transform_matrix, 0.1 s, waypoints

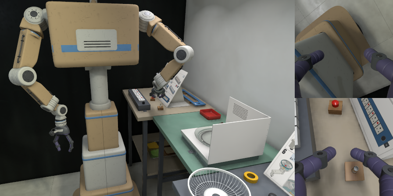R 160 -414 955, 73 -21 -65, -27 -96 -1, 20, tips 0 -19 145, 0 17 145. L -57 224 757, -17 -2 -98, 53 84 -11, 58, tips 0 38 146, 0 -37 147. Base. Camera -1195 49 1454, 91 -26 -34, -27 -96 1
right matrix: 0.623 -0.275 0.732 0.160 -0.182 -0.962 -0.205 -0.414 0.761 -0.006 -0.649 0.955; gripper: 0.020; thumb: 0.000 -0.019 0.145; index: 0.000 0.017 0.145
left matrix: -0.830 0.529 -0.175 -0.057 0.541 0.841 -0.021 0.224 0.136 -0.112 -0.984 0.757; gripper: 0.058; thumb: 0.000 0.038 0.146; index: 0.000 -0.037 0.147
base: 0.000 0.000 0.000

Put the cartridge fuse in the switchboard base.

right matrix: 0.610 -0.345 0.714 0.140 -0.226 -0.939 -0.260 -0.433 0.760 -0.003 -0.650 0.940; gripper: 0.025; thumb: 0.000 -0.021 0.146; index: 0.000 0.021 0.146
left matrix: -0.830 0.529 -0.176 -0.057 0.541 0.841 -0.021 0.225 0.137 -0.112 -0.984 0.757; gripper: 0.059; index: 0.000 -0.038 0.147
base: -0.001 0.000 0.001
